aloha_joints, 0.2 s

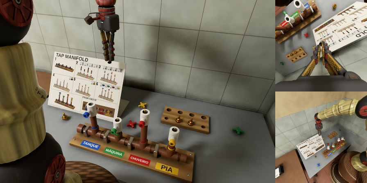R joints 8 11 25 83 0 60 41, 621 -80 319, 0 0 -100, 75 66 0, 4. Torso joints 264. Base. Camera -118 -166 638, 82 -4 -57, -4 -100 2
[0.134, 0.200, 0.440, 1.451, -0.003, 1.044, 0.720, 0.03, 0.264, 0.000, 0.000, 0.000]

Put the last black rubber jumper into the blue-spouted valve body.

[0.117, 0.078, 0.492, 1.599, 0.004, 0.974, 0.699, 0.00, 0.264, 0.000, 0.000, 0.000]
